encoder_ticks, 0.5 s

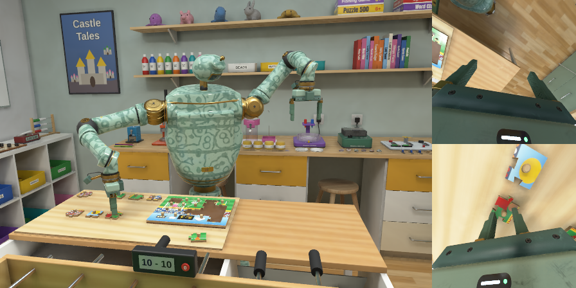R joints 68 75 -76 107 -130 88 80, 437 -411 38, 1 1 -100, -96 -28 -1, 34. L joints 25 139 -9 117 163 -92 39, 354 415 359, 0 0 -100, 0 100 0, 110. Torso joints 244. Base. Camera 1690 -174 555, -97 14 -21, 15 99 -2
2826,2905,1182,3267,574,3051,2960,34,2335,3624,1940,3383,3908,1005,2489,110,244,0,0,2048

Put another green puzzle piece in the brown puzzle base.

2816,2898,1180,3259,572,3038,2967,0,2335,3624,1940,3383,3908,1005,2489,110,244,0,0,2048
